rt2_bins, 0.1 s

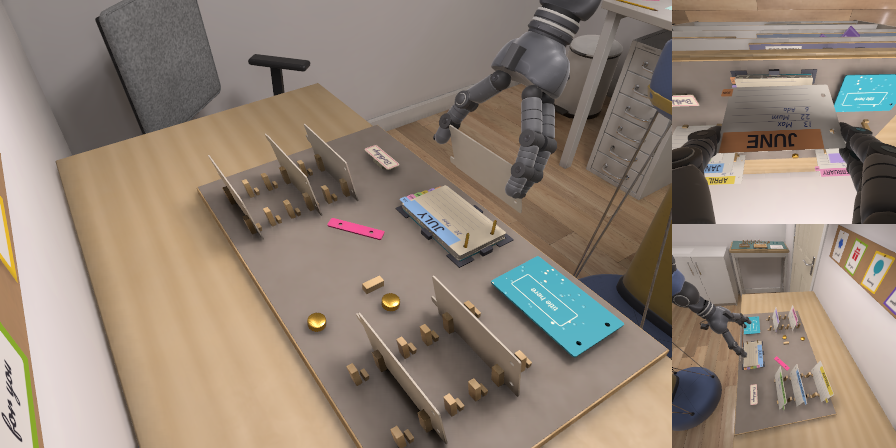R 684 -105 149, 51 3 -86, 5 100 7, 146, tips 0 -87 175, 15 76 179, -15 87 178. Base. Camera 1160 327 571, -35 -66 -67, -87 50 -3

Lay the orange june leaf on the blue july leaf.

0 140 129 120 125 137 128 36 128 128 128 128 128 128 128 128 128 128 128 128
